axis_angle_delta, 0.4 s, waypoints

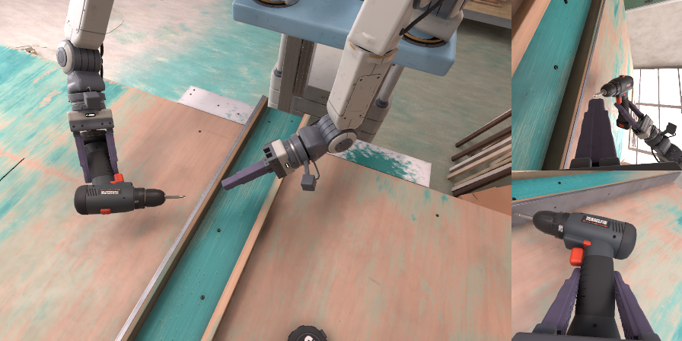R 845 -358 93, 61 40 -68, 71 -67 24, 43. L 763 -92 112, 59 -71 -39, 25 -30 92, 0. Camera 1069 71 659, -54 -19 -82, -38 92 4

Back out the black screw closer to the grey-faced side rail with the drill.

right position: 0.8 7.0 9.5; rotation: -0.65 -0.71 0.27 30.9; gripper: 3.3
left position: 0.0 0.0 0.0
